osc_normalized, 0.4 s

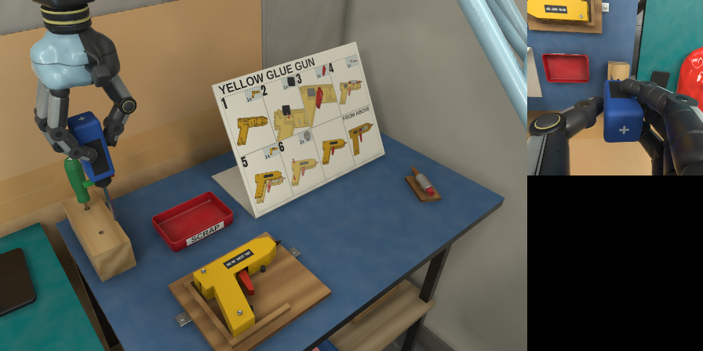R 853 40 1038, 1 6 -100, 9 99 6, 36, tips 0 -26 175, 30 16 176, 0 33 179, -30 19 177. Camera 233 230 1407, 59 -53 -60, -67 -74 -1

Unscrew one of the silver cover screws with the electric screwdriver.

[-0.517, -0.271, -0.067, 0.024, -0.009, -0.001, 0.73, 0.000, 0.000, 0.000, 0.000, 0.000, 0.000, 0.000, 0.000, 0.000, 0.000, 0.000, 0.000]
